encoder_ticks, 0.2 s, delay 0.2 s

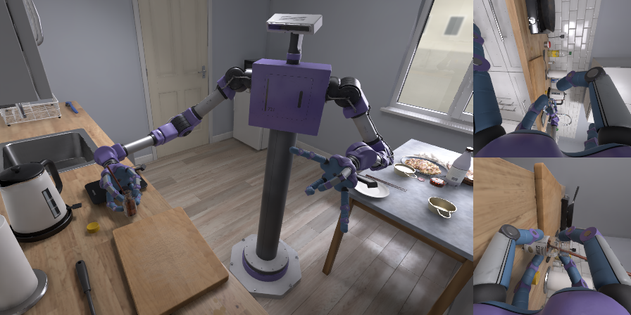R joints 21 44 59 -90 92 109, 676 -460 975, 54 81 -23, 68 -26 69, 51, tips 0 -37 179, 32 -1 178, -1 34 178, -41 1 179. L joints -12 37 136 59 -41 -135, 568 181 1114, 82 -54 -18, 48 49 72, 30, tips 0 25 163, 146 0 157, 0 -25 163, -146 0 157. Camera 1257 129 1572, -84 -26 -48, -31 95 4
2287,2544,2720,1025,3090,3283,51,0,-37,179,32,-1,178,-1,34,178,-41,1,179,1912,2470,3592,2724,1587,513,30,0,25,163,146,0,157,0,-25,163,-146,0,157

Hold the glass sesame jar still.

2287,2549,2727,1028,3088,3291,33,0,-26,174,19,0,172,0,19,173,-27,-1,173,1939,2449,3577,2770,1541,507,30,0,25,163,146,0,157,0,-25,162,-146,0,157
